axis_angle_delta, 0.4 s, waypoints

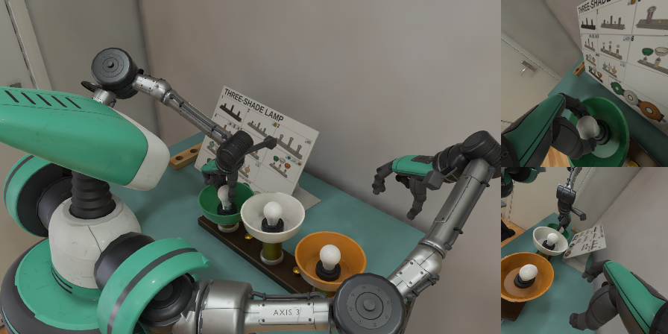R 540 -331 274, 2 14 -99, 18 97 14, 70, tips 15 5 124, 23 90 125, 6 89 125, -10 40 66, -21 39 60. L 417 69 146, -1 -2 -100, -26 -97 2, 38, tips 15 -19 125, 24 -72 126, 7 -72 125, -10 -43 56, -22 -42 51. Base. Camera -134 -595 823, 57 59 -57, 71 -70 -1

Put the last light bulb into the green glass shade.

right gripper: 7.0; thumb: 0.0 0.0 0.0; middle: 0.0 0.0 0.0; little: 0.0 0.0 0.0
left position: 0.0 0.0 -0.4; rotation: -0.01 -0.01 -1.00 5.5; gripper: 2.3; thumb: 0.1 -1.5 -0.3; index: 0.0 0.9 -0.2; middle: -0.1 0.7 -0.2; ring: 0.0 0.0 0.0; little: 0.1 0.0 0.0
base: 0.0 0.0 0.0
